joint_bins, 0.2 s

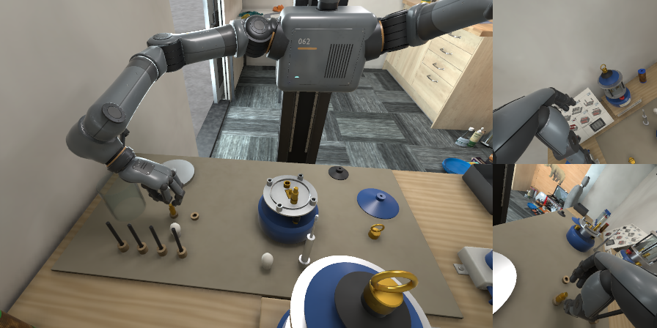R joints 54 77 -55 69 129 -83 -88, 561 -422 89, 0 3 -100, 6 100 3, 32, tips 16 23 123, 26 71 125, 6 71 125, -13 41 66. L joints 108 56 -57 66 -99 97 -148, 610 119 500, -1 0 -100, -100 0 1, 96, tips 17 13 122, 29 -106 123, 6 -107 125, -18 -107 121. Torso joints 651. Base. Camera 952 -176 562, -75 -7 -66, -8 100 -2

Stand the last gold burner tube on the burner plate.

126 128 128 129 128 131 127 84 128 128 128 128 128 128 128 128 128 128 128 128 128 128 128 128 128 128 128 255 128 128 128 128 128 128 128 128 128 128 128 128 128 128 128 128
